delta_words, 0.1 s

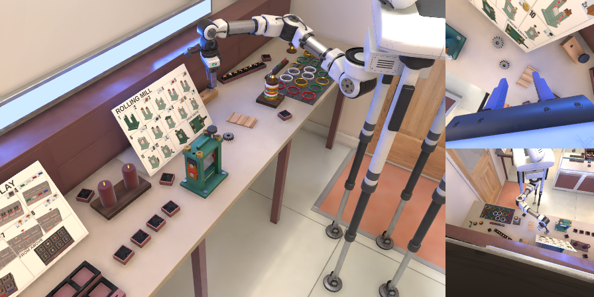R -45 858 1397, 5 100 2, -33 0 94, 49. Base. Camera 1110, 0 66 75, 100 0 0

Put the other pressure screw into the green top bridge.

R left 2 down 4 away 52 tipaway 1 ccw 17 B500500500
